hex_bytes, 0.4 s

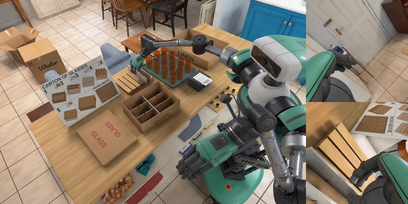R -172 948 1140, -22 94 25, -73 1 -68, 17, tips 15 31 125, 24 62 126, 7 64 126, -10 40 66, -21 39 59. L 100 574 255, -25 96 -10, 89 27 37, 96, tips 15 12 123, 21 -106 124, 4 -106 125, -13 -107 122, -28 -104 102. Base. Camera 1029, -4 75 66, 100 5 0

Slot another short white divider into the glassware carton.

8337F587A800800800FFD8028488018017B18028007A27FC800800800800800800800800800800800800000800800800800800800800800800800800800800800800800800800
